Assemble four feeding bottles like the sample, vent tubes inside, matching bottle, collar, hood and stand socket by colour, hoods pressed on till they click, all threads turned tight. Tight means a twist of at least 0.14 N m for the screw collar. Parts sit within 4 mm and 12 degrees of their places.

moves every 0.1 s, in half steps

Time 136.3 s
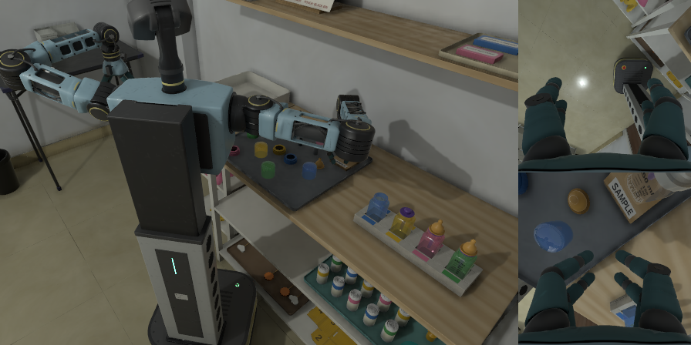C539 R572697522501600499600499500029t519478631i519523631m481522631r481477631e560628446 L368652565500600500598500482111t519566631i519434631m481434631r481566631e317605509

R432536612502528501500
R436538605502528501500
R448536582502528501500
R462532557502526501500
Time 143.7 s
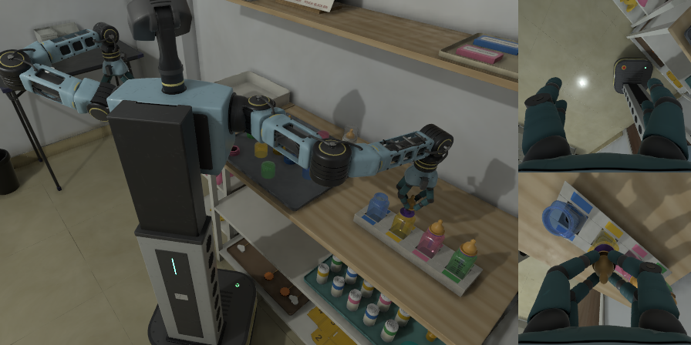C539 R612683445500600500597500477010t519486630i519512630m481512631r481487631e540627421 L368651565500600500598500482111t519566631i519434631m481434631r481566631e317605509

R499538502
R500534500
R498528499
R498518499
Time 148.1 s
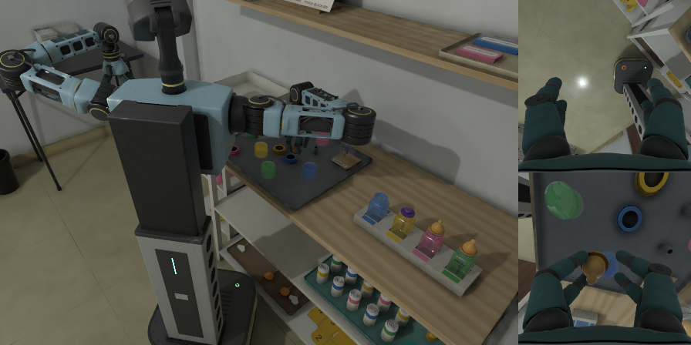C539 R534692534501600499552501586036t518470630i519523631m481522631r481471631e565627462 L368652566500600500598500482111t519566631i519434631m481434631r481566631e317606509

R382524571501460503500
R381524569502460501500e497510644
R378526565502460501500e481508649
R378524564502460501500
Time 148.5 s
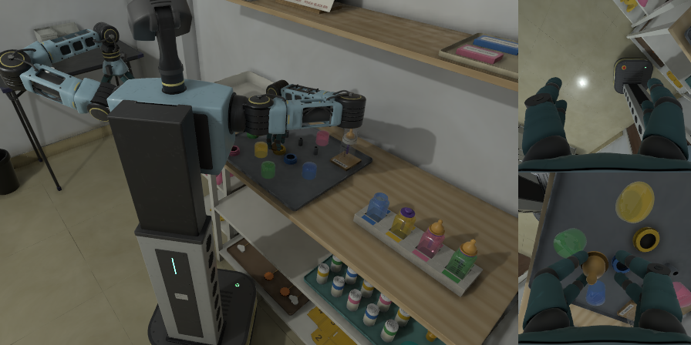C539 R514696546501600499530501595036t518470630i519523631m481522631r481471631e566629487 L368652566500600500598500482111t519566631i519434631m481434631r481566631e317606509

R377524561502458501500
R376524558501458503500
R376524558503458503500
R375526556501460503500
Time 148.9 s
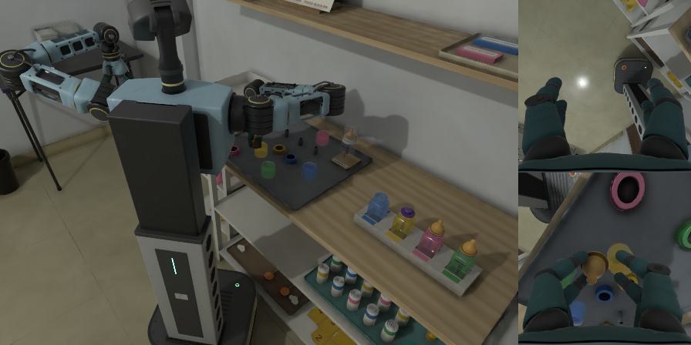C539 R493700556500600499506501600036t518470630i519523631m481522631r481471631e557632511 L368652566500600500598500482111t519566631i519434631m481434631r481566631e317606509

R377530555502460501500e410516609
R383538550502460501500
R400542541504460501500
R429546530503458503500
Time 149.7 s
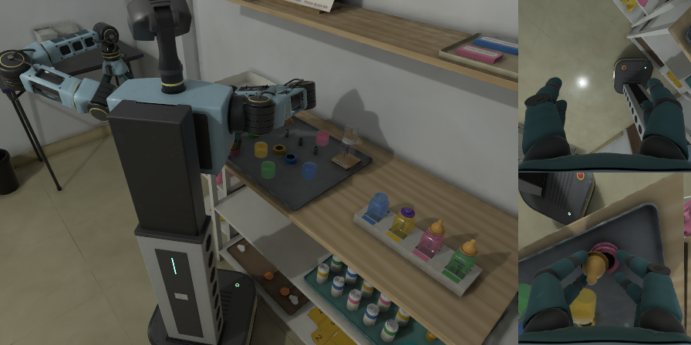C539 R471711566500600499471501596036t518470630i519523631m481522631r481471631e536638531 L368652566500600500598500482111t519566631i519434631m481434631r481566631e317606509

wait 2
R501498498
hold
R503498497
R503498497
hold
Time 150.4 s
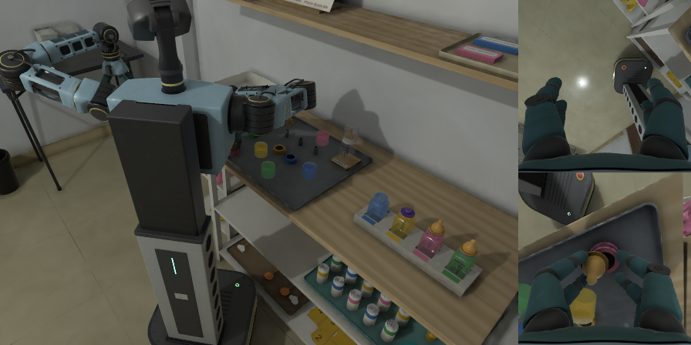C539 R471711566500600500471500596036t518470630i519523631m481522631r481471631e537638531 L368652566500600500598500482111t519566631i519434631m481434631r481566631e317606509

hold
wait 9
R503512499
R504526499
R504538499
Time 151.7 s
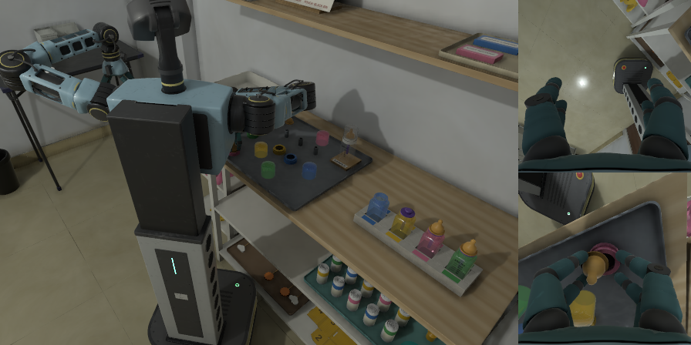C539 R471713567500600500471500596036t518470630i519523631m481522631r481471631e537639531 L368652566500600500598500482111t519566631i519434631m481434631r481566631e317606509

R505540497
R503530497
R503526497t500502500i500498499m500498499r500503500
R503524499500500500500t500506500i500492498m500493498r500509499
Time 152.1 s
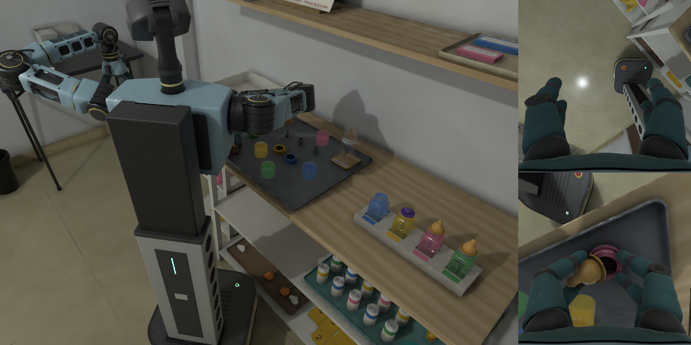C539 R471716566500600501471499596038t519469630i519523631m481523630r481468631e536641531 L367651565500600500598500482111t519566631i519434631m481434631r481566631e317606509

Ri500491498m500492499r500510499
hold
hold
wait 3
Rt500505499i500494498m500494499r500508499
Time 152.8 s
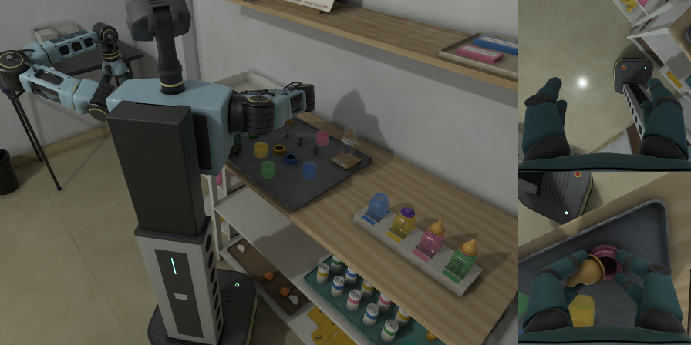C539 R471716567500600501471499596036t519470631i519522630m481522630r481468631e536641531 L367652565500600500598500482111t519566631i519434631m481434631r481566631e317606509

Rt500502500i500498500m500498500r500503500
Rt500499500i500501500m500501500r500499500
Rt500497500i500503500m500503500r500497500
Rt500495500i500505500m500505501r500496500
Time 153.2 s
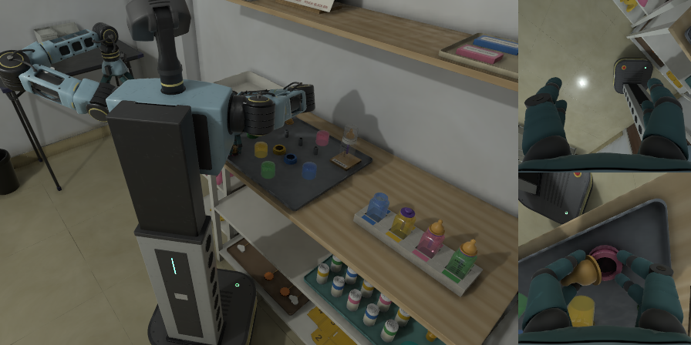C539 R471717567500600501471499596043t519466631i519525630m481525629r481464630e536641531 L367652565500600500598500482111t519566631i519434631m481434631r481566631e317606509

Rt499494500i500513500m500513502r500495500
R503510497i500514501m500513502r500496501
Rt499497501i500514501m500513502r500497501
R501498496i500505501m500507501
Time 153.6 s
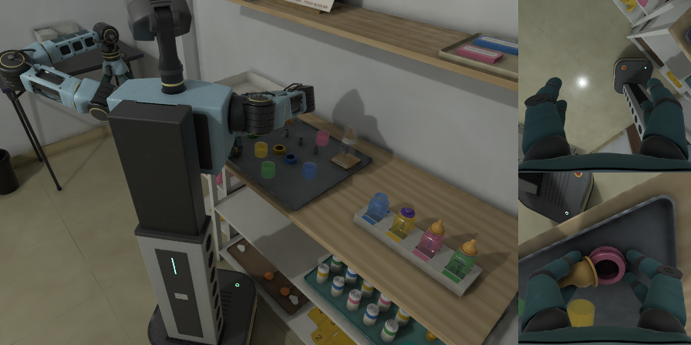C539 R472719567500600500471500596062t518461631i519539631m481538631r481460631e536642531 L368652566500600500598500482111t519566631i519434631m481434631r481566631e317606509

R501480496t500502500i500497500m500497500r500503500
R501462496t500509499i500486499m500486499r500512499
R501456498t500501500i500498500m500498500r500502500
R501462498t500507499i500490499m500490499r500511499
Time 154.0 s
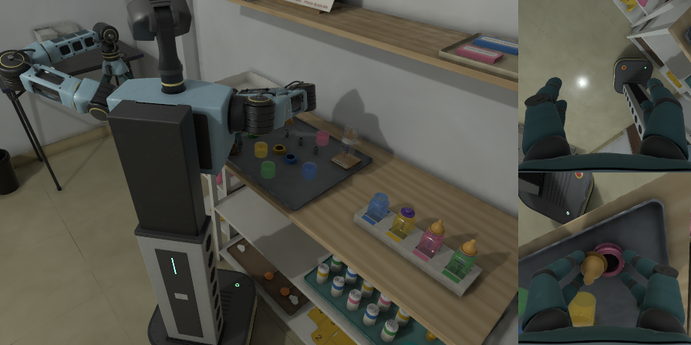C539 R471713566500600500471500596051t518465631i519532631m481532631r481465631e537640531 L368652566500600500598500482111t519566631i519434631m481434631r481566631e317606509

R501474498t500498500i500505500m500505500r500498500e501484503
Ri500504500e499486504
hold
hold
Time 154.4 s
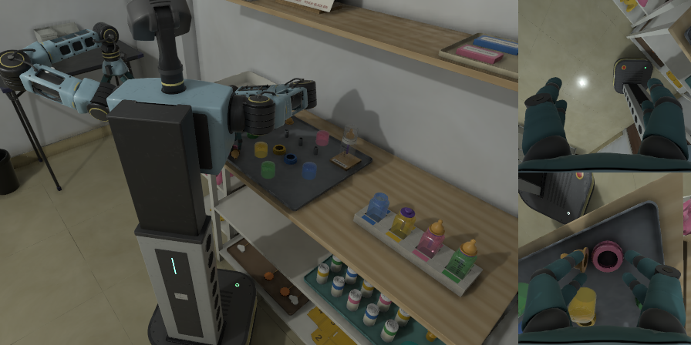C539 R471711567500600500471500596055t518464631i519535631m481535631r481465631e537638531 L368652566500600500598500482111t519566631i519434631m481434631r481566631e317606509

hold
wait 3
R503502499
hold
hold
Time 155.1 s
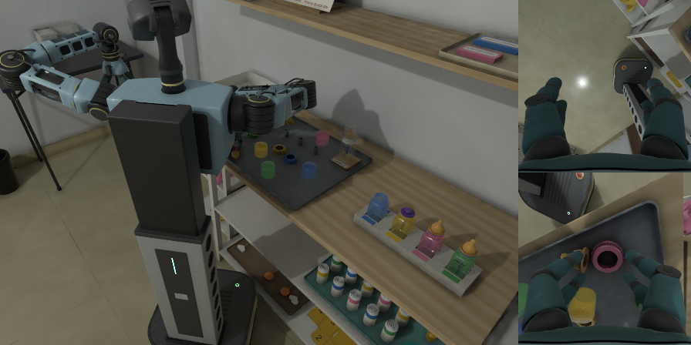C539 R471711567500600500471500596056t518464631i519536631m481536631r481464631e537638531 L368652566500600500598500482111t519566631i519434631m481434631r481566631e317606509

hold
R501512503
R500526506
R500538506
R501548503
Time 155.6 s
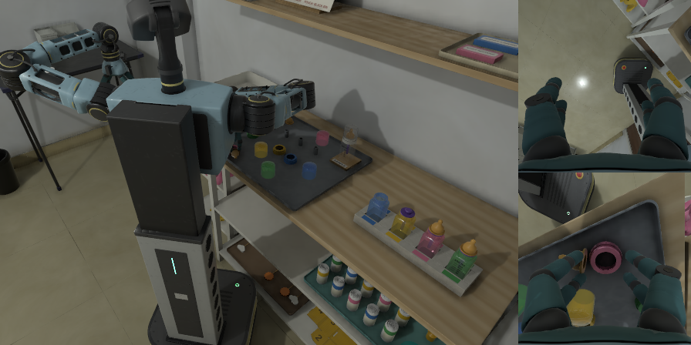C539 R471712567500600499471501596056t519464630i519536631m481536631r481464630e536639532 L367651565500600500598500482111t519566631i519434631m481434631r481566631e317606509

R502546501r500499501
R502540501t499501501i500495500m500495500r500505501
R503524499t500501500i500499500m500499500r500501500
Rt499507500i500490499m500490499r500510500
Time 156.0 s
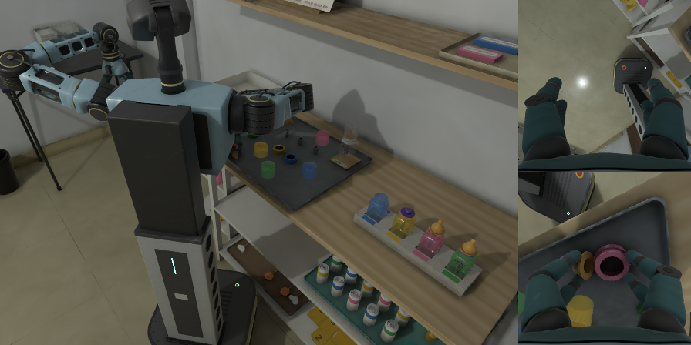C539 R471716568500600498471502596059t519461631i519536631m481536631r481463630e535641532 L367652565500600500598500482111t519566631i519434631m481434631r481566631e317606509

Rt499509500i500487499m500488499r500513499
Rt499510500i500486498m500487498r500514499
Rt499510500i500485498m500485498r500515499
Rt499511499i500484497m500484497r500516498
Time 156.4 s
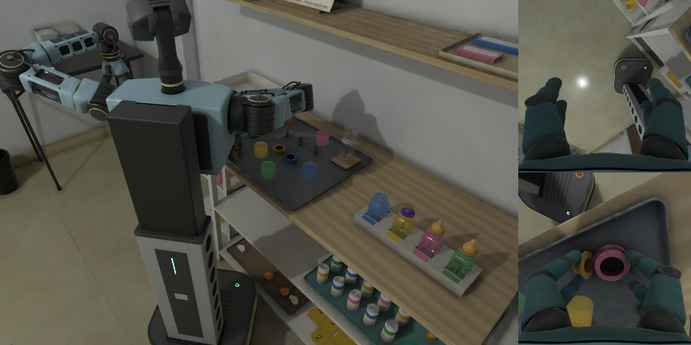C539 R471717568500600499471501596057t519462630i519535631m481535631r481464630e535641532 L367652565500600500598500482111t519566631i519434631m481434631r481566631e317606509

Rt499512499i500483497m500483497r500518497
Rt499513499i500481497m500482497r500519497
Rt499514499i500480497m500481497r500520497
Rt499510499i500485498m500485498r500515498
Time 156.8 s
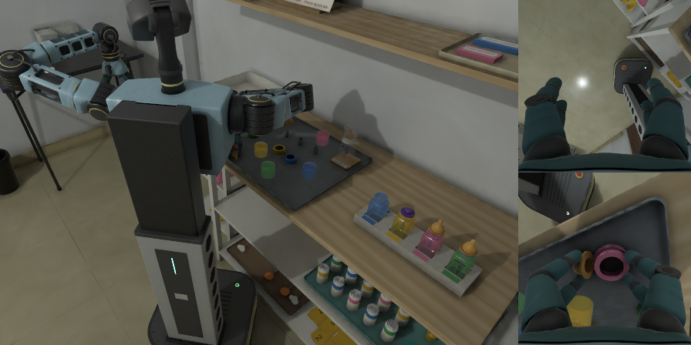C539 R471716568500600499471501596055t519463630i519534631m481533631r481465630e535641532 L367652565500600500598500482111t519566631i519434631m481434631r481566631e317606509

Rt500503500i500495500m500496500r500504500
R501516496t500499500i500501500m500501500r500498500
R501498496
R501478496
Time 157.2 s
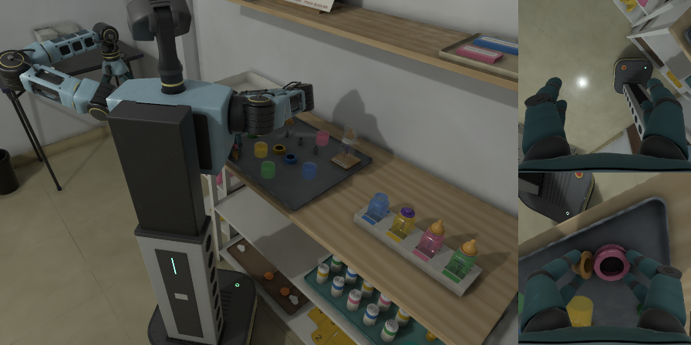C539 R471717568500600499471501596059t520461630i519536631m481535631r481464630e535641532 L368652565500600500598500482111t519566631i519434631m481434631r481566631e317606509

R501466498
R501462498i500498500
R501474496
R501486496
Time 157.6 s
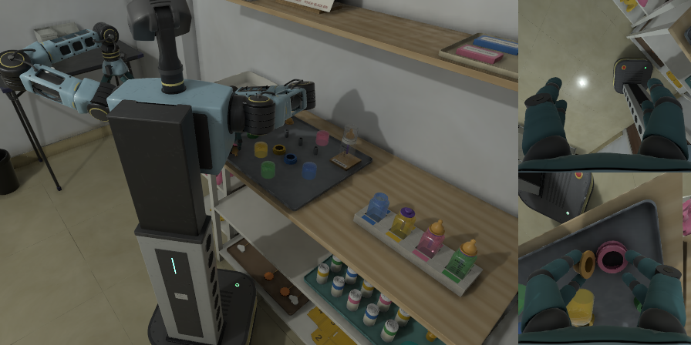C539 R471711568500600500471500596056t520462630i519535631m481534631r481464630e536639531 L368652566500600500598500482111t519566631i519434631m481434631r481566631e317606509

hold
Rt499500500r500501500
hold
hold
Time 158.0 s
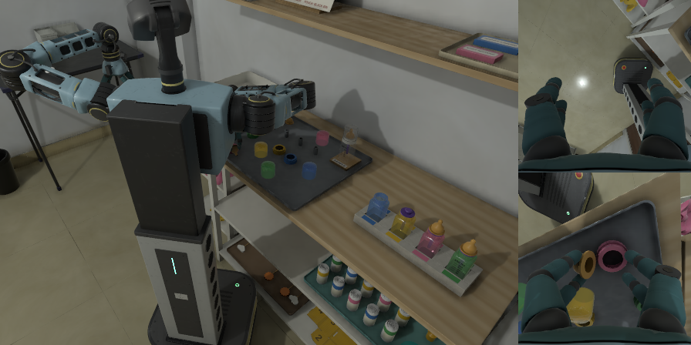C539 R471711568500600500471500596056t519462630i519535631m481534631r481465630e536638531 L368652566500600500598500482111t519566631i519434631m481434631r481566631e317606509

hold
R499500504
R496500511r500499500
R494500517
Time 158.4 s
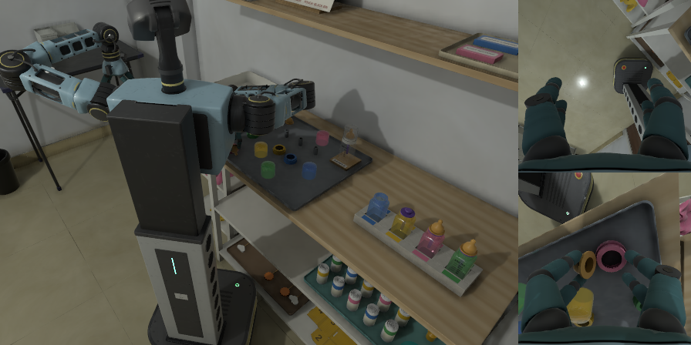C539 R471711568500600500471500596056t519462630i519535631m481534631r481465630e536638532 L368652566500600500598500482111t519566631i519434631m481434631r481566631e317606509

R495500515
R497500510
hold
hold
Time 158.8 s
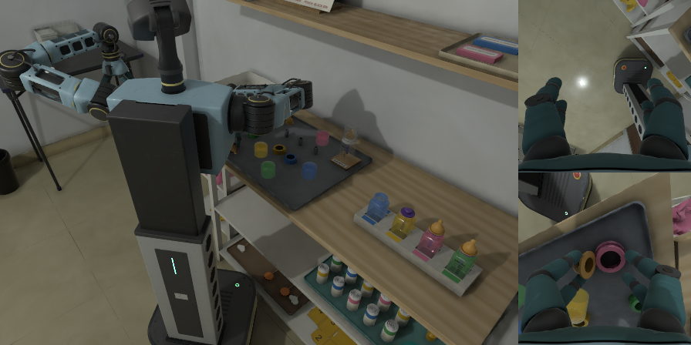C539 R470711571500600500471500596056t519462630i519535631m481534631r481465630e534639533 L368652566500600500598500482111t519566631i519434631m481434631r481566631e317606509

Rt500500501
hold
hold
hold
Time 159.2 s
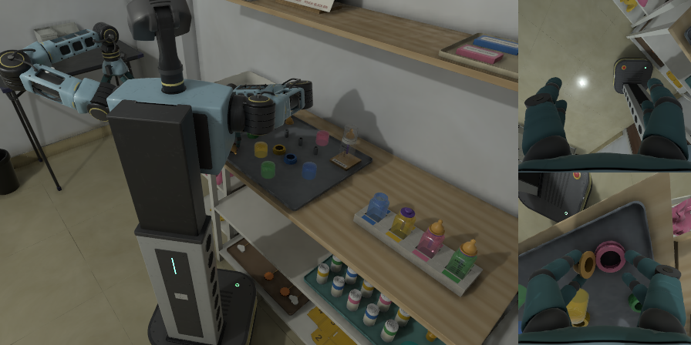C539 R470711571500600500471500596056t519462631i519535631m481534631r481465630e534639533 L368652566500600500598500482111t519566631i519434631m481434631r481566631e317606509

R500498506
R498498514t500501500r500499501
R496498513t500501499
R498500508
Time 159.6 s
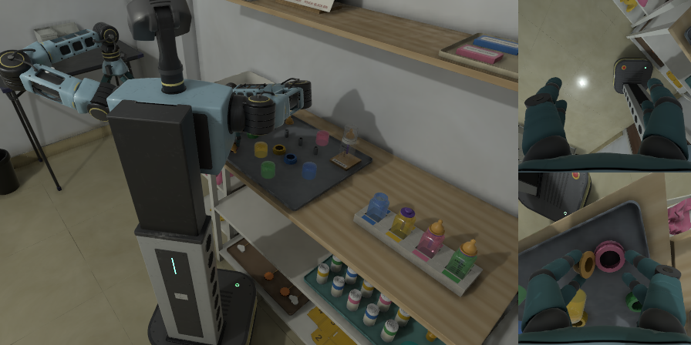C539 R469711573500600500471500596056t520463631i519535631m481534631r481464631e533639533 L368652566500600500598500482111t519566631i519434631m481434631r481566631e317606509

Rr500499500
hold
hold
R500498506
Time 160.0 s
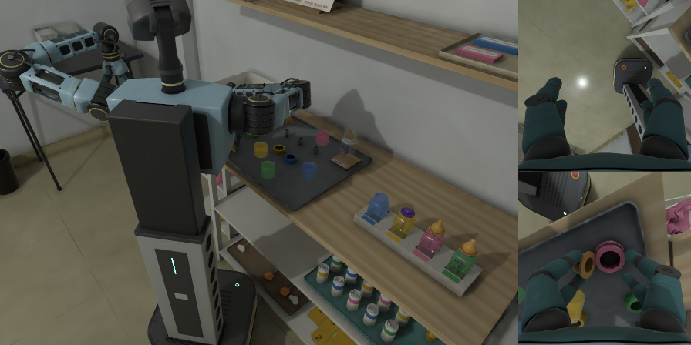C539 R469711573500600500471500596055t520463630i519535631m481534631r481464631e533639534 L368652566500600500598500482111t519566631i519434631m481434631r481566631e317606509

R498498514t499499500r500500499
R496498513
hold
hold
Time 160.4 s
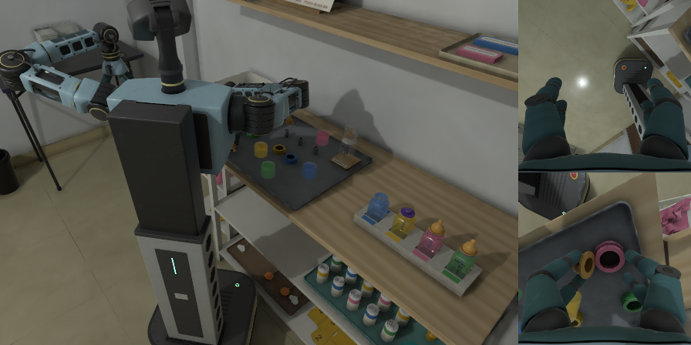C539 R469711575500600500471500596056t519462630i519535631m481534631r481464630e531639534 L368652566500600500598500482111t519566631i519434631m481434631r481566631e317606509

Rr500501500
hold
R503502499
R500510506
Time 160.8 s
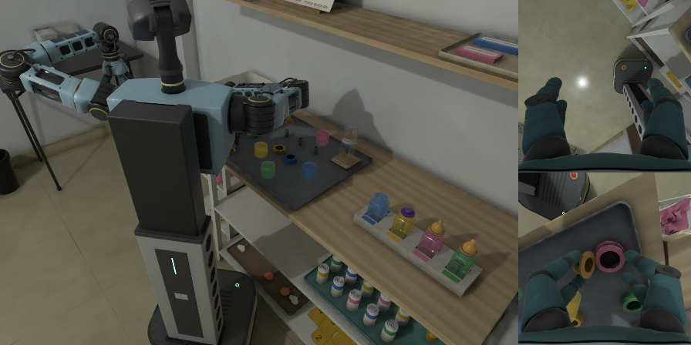C539 R469711575500600500471500596056t519462630i519535631m481534631r481465630e531639534 L368652566500600500598500482111t519566631i519434631m481434631r481566631e317606509

R498522514
R498534512t500501500
R498540506
R502534501e491508503
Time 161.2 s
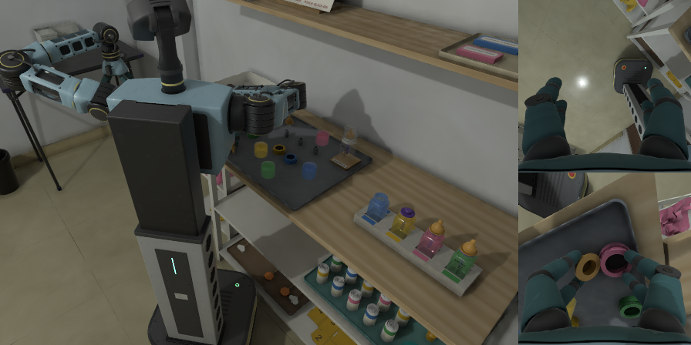C539 R468714578500600500471500596056t519462630i519534630m481533630r481464630e529641535 L368651566500600500598500482111t519566631i519434631m481434631r481566631e317606509

R503532499t500506501i500495501m500496501r500505501e493508502
hold
R501502504500500500500t499500501i500495501
hold
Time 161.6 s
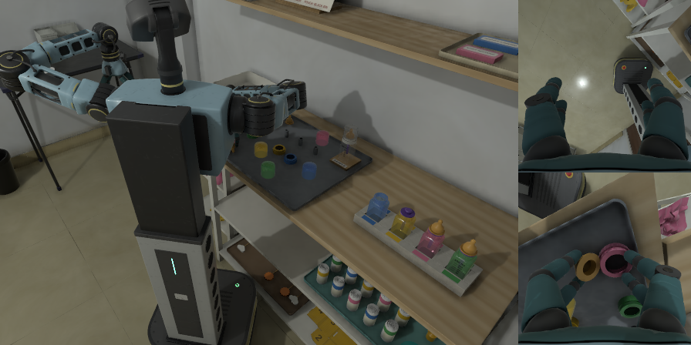C539 R468714578500600502471498596055t519462631i519534631m481533631r481465630e529640535 L367651565500600500598500482111t519566631i519434631m481434631r481566631e317606509

hold
Ri500495500m500495500r500505500
Ri500495500m500495500r500500501
Rm500495500
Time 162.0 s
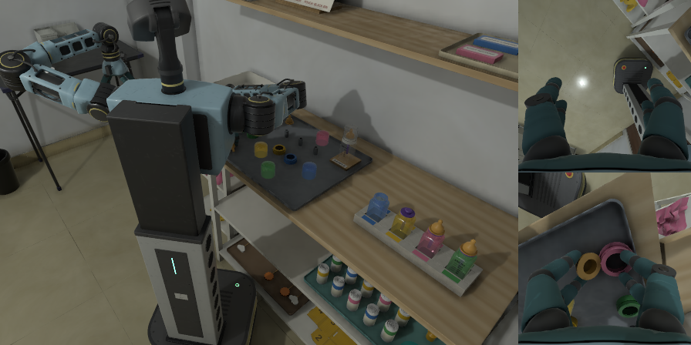C539 R468714578500600502471498596050t519461631i519528631m481529631r481467631e529640535 L367652566500600500598500482111t519566631i519434631m481434631r481566631e317606509

R503502497i500495500m500495500r500499500
R503500497i500496500m500495500
R503498497i500501500m500495500
Rm500495500
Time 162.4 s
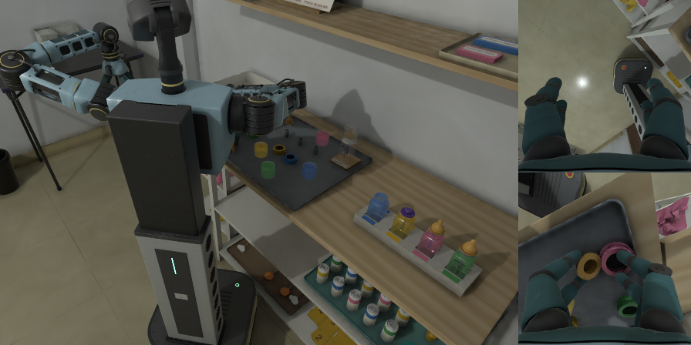C539 R468714578500600501471499596046t519462631i519524631m481523631r481467631e529640535 L367652566500600500598500482111t519566631i519434631m481434631r481566631e317606509

R503494497500500500500t500503500i500512500m500513500r500497500
R501480496498500499500
R501466498t500503500r500496500
R501456498497500501500
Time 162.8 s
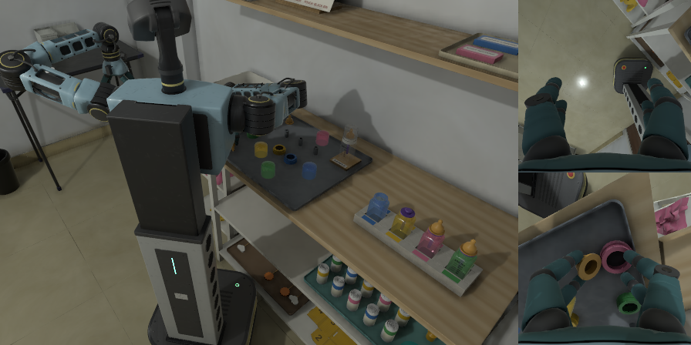C539 R468712578500600500471500596054t519464631i519534631m481534631r481464631e529639535 L368652566500600500598500482111t519566631i519434631m481434631r481566631e317606509

R503458499r500498501
R503472499
Rt499500500
hold
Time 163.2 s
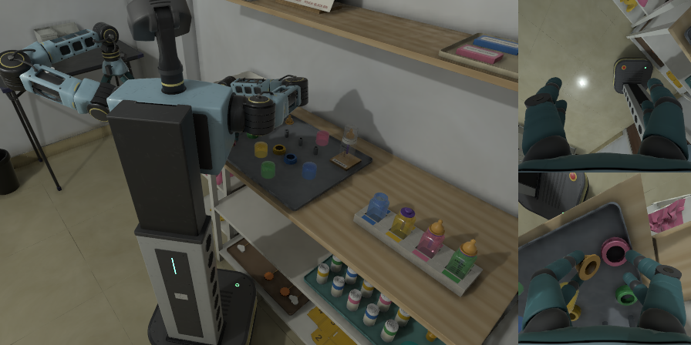C539 R468706578499600500471500596054t519465631i519536631m481536631r481462632e530637535 L368652566500600500598500482111t519566631i519434631m481434631r481566631e317606509

hold
R504478495501494498500
R513454494501488498500r500501499
R537430485500482500500t500499500r500502499
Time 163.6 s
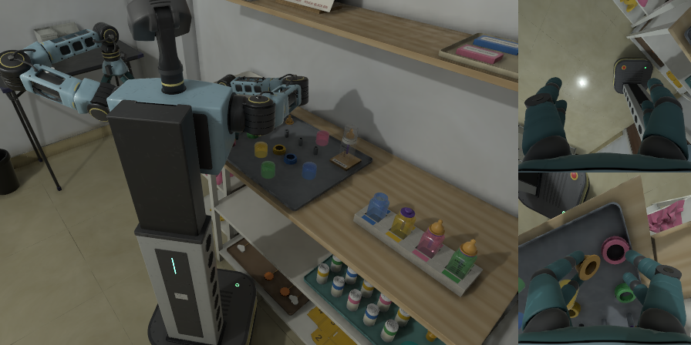C539 R469703578500600500468500595055t518465631i519536631m481536631r481462632e531635535 L368652566500600500598500482111t519566631i519434631m481434631r481566631e317606509

R563424474500482500500e559460467
R593436461500482500500e581462446
R610456452500482500500e585472433
R621478445498482499500e593484415
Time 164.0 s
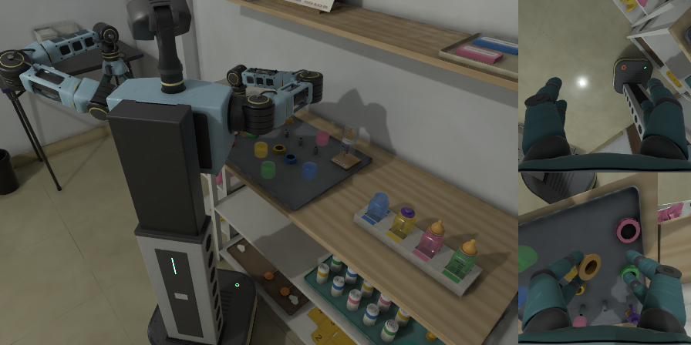C539 R482692573500600501458499591055t519464631i519536631m481536631r481464631e543629527 L368652566500600500598500482111t519566631i519434631m481434631r481566631e317606509

R624490442498482499500e585494406
R623498437498482499500e580498396
R622500435498482499500t499499500e572496389
R620500430498482499500e560494385
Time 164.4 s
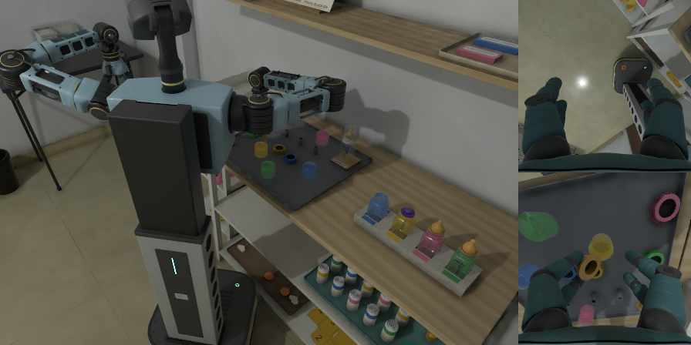C539 R503691563499600501448499585055t519464631i519536631m481536631r481464631e558628509 L368652566500600500598500482111t519566631i519434631m481434631r481566631e317606509

R616500426498482499500
R613500419499482497500r500500501
R610500414499482497500
R606500408499482497500
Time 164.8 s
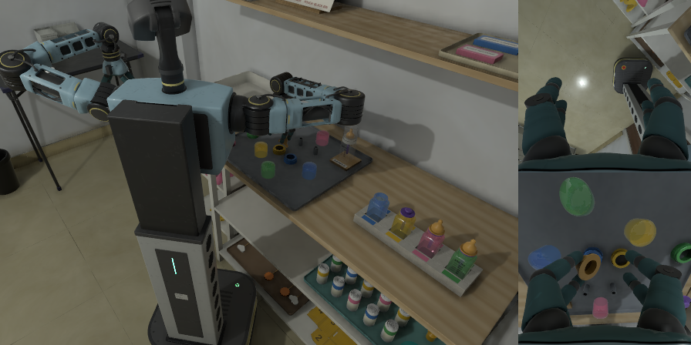C539 R522691550500600501439499579056t518463631i519536631m481536631r481464631e566628487 L368652566500600500598500482111t519566631i519434631m481434631r481566631e317606509

R599500402498482499500
R592500397498482499500t500500501
R588500392498482499500
R583500388498480499500
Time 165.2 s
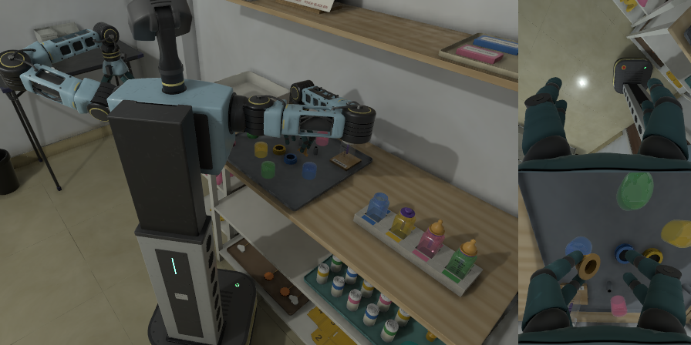C539 R538691533499600501431499572056t518463632i519536631m481536631r481464632e565627461 L368651566500600500598500482111t519566631i519434631m481434631r481566631e317606509

R578500384498480499500t500501499e453496361
R572500382498482499500t500501499r500500499e439498364
R567500379499482497500e424498372
R563502377499482497500e414492382
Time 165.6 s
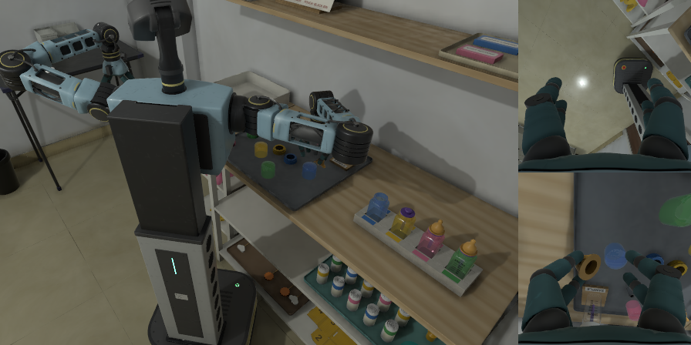C539 R551691513499600501423499564055t519464631i519536631m481536631r481464631e555626437 L368651566500600500598500482111t519566631i519434631m481434631r481566631e317606509

R559508376498482499500e409490397
R556526379498482499500e412488415
R549548388498482499500e422488435
R539576412498482499500e452490461
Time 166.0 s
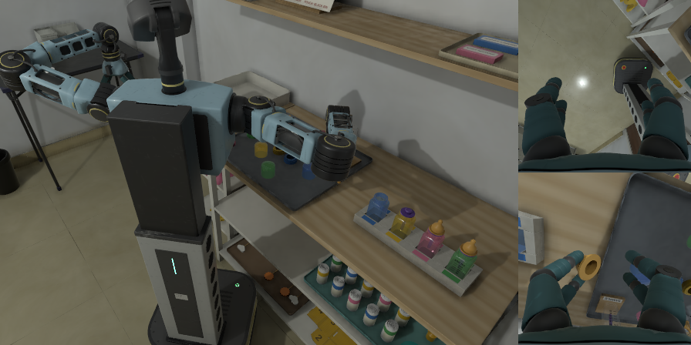C539 R560694493499600501417499555055t519464631i519536631m481536631r481464631e540624421 L368651565500600500598500482111t519566631i519434631m481434631r481566631e317606509

R526592439498482499500e485486489
R513588466498482499500e513478511
R506572483499482497500
R502550494499488497500
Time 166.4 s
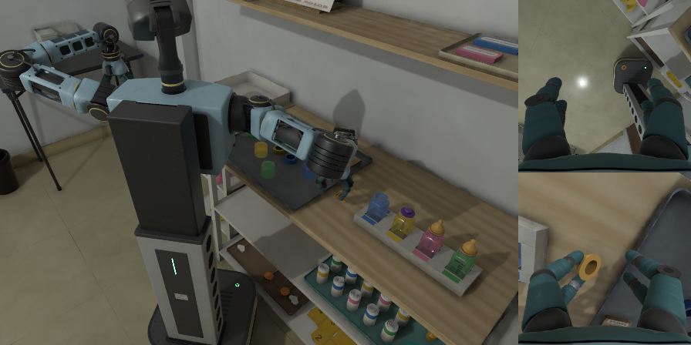C539 R564709485499600500411499546055t519464631i519536631m481536631r481464631e539622421 L368651565500600500598500482111t519566631i519434631m481434631r481566631e317606509

R499534497
R498522499r500500501
R500516500
hold
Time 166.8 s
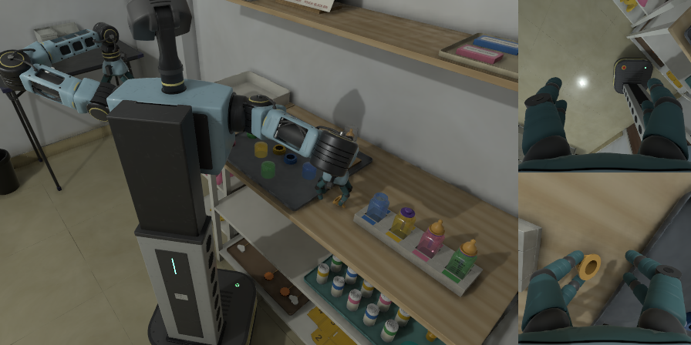C539 R564714485500600500410500543055t519464631i519536631m481536631r481464631e542622422 L368651565500600500598500482111t519566631i519434631m481434631r481566631e317606509

hold
R503502499
R506500496t500500501
R508500494
